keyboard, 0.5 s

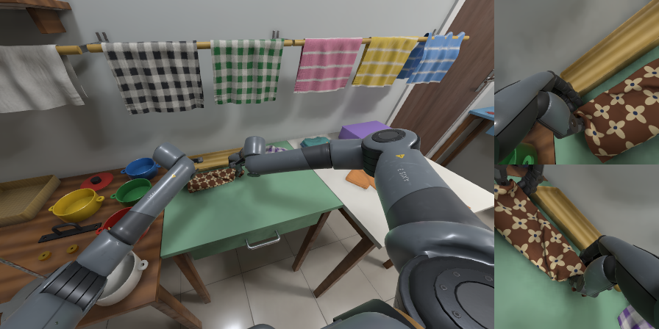R -49 519 554, -3 100 0, -55 -1 84, 0, tips 17 42 122, 25 58 124, 6 55 124, -14 43 56. L -261 504 520, -1 100 2, 32 2 -95, 22, tips 17 -28 123, 25 -66 125, 6 -66 124, -13 -40 66. Base. Head -17 40. Camera 1319, 0 64 77, 100 0 0

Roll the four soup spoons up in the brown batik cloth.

L> d4 r37 s2 e5 z14 thumb 0 7 0 index 0 -8 -1 middle 0 -8 -1
